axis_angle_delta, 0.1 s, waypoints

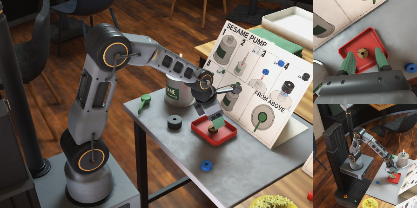R 514 -35 66, 37 -12 -92, -30 -95 0, 51. Base. Camera -174 -798 885, 41 69 -60, 86 -52 -1

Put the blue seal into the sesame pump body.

position: -4.4 -4.4 0.6; rotation: 0.01 0.05 -1.00 6.9; gripper: 5.2
base: 0.0 0.0 0.0
